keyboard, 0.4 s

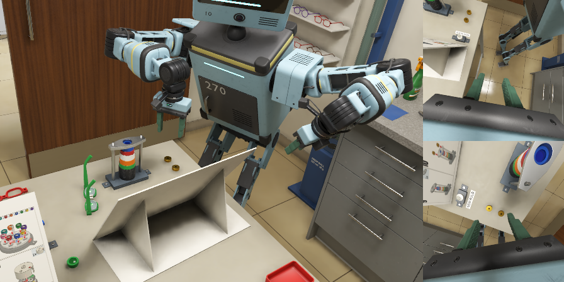R -51 720 1154, 0 100 1, -95 0 30, 60. L 324 653 1020, -31 84 44, 81 0 58, 40. Base. Camera 888, 6 54 84, 99 -12 0

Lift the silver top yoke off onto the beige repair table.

R> a79 r36 s37 e32 j1
